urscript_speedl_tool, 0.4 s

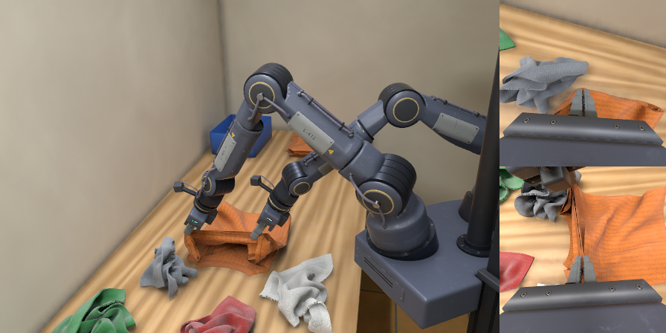R -20 704 1080, -52 84 15, 28 0 96, 4. L -217 706 1122, -48 83 31, 27 -19 94, 3. Base. Camera 809, -2 41 91, 100 5 0

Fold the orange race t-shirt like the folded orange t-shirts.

speedl(in_tool([0.070, 0.055, -0.107, 0.00, 0.00, 0.00]), a=5) # right
rq_move(255) # right
speedl(in_tool([0.060, 0.097, -0.102, 0.15, 0.01, 0.10]), a=5) # left
rq_move(255) # left
set_base([0.000, 0.000, 0.000])
